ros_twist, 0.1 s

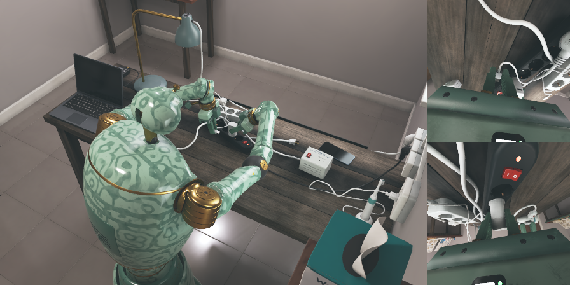R 589 92 896, -26 66 -71, -93 -37 -1, 26. L 502 133 920, 6 -16 -98, 93 37 0, 14. Base. Camera -332 -769 2029, 49 53 -70, 72 -69 -2

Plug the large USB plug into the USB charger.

right_twist: {linear: {x: 0.000, y: 0.000, z: 0.000}, angular: {x: 0.00, y: 0.00, z: 0.00}}
right_gripper: {position: 0.000}
left_twist: {linear: {x: 0.081, y: 0.029, z: 0.002}, angular: {x: 0.15, y: 0.04, z: 0.04}}
left_gripper: {position: 0.000}
cmd_vel: {linear: {x: 0.000, y: 0.000}, angular: {z: 0.00}}
